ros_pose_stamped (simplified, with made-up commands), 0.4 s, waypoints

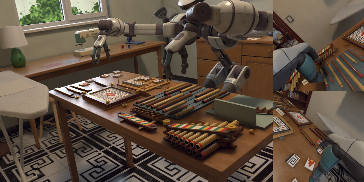R 748 -322 922, 0 4 -100, 90 43 1, 119, tips 21 -14 152, 30 130 154, 6 130 155. L 816 507 977, 0 0 -100, -100 -1 0, 58, tips 22 -19 153, 30 -97 155, 6 -97 155. Base. Camera 1543 1336 1265, -50 -81 -31, -82 56 -10
right_pose: {position: {x: 0.7483, y: -0.3223, z: 0.9220}, orientation: {x: -0.535, y: -0.844, z: -0.015, w: 0.012}}
right_gripper: {position: 0.1190}
right_thumb: {thumb_x: 0.0213, thumb_y: -0.0136, thumb_z: 0.1519}
right_index: {index_x: 0.0300, index_y: 0.1296, index_z: 0.1536}
right_middle: {middle_x: 0.0057, middle_y: 0.1303, middle_z: 0.1545}
left_pose: {position: {x: 0.8165, y: 0.5067, z: 0.9769}, orientation: {x: -0.710, y: 0.705, z: -0.002, w: 0.001}}
left_gripper: {position: 0.0580}
left_thumb: {thumb_x: 0.0216, thumb_y: -0.0186, thumb_z: 0.1535}
left_index: {index_x: 0.0299, index_y: -0.0971, index_z: 0.1548}
left_middle: {middle_x: 0.0062, middle_y: -0.0968, middle_z: 0.1547}
base: {forward: 0.0000, left: 0.0000, turn_left: 0.000}

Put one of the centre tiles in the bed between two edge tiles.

right_pose: {position: {x: 0.7544, y: -0.3175, z: 0.9164}, orientation: {x: -0.528, y: -0.849, z: 0.001, w: -0.004}}
left_pose: {position: {x: 0.8166, y: 0.5067, z: 0.9771}, orientation: {x: -0.710, y: 0.705, z: -0.002, w: 0.001}}
left_gripper: {position: 0.0577}
left_thumb: {thumb_x: 0.0215, thumb_y: -0.0189, thumb_z: 0.1534}
left_index: {index_x: 0.0300, index_y: -0.0969, index_z: 0.1548}
left_middle: {middle_x: 0.0062, middle_y: -0.0966, middle_z: 0.1548}
base: {forward: 0.0001, left: 0.0000, turn_left: 0.000}
